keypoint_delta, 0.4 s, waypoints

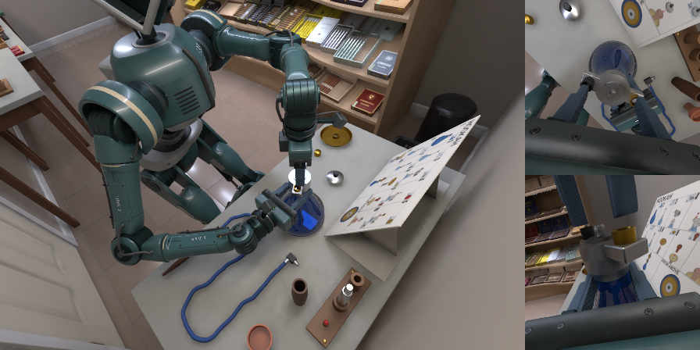R 41 562 404, 73 0 68, 68 0 -73, 46. L 39 479 402, 0 100 1, -8 1 -100, 71. Base. Camera 722, -9 77 63, 99 11 0

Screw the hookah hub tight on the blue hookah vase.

R500501501507500493493500508 L500503500574499528428500471 B500500500
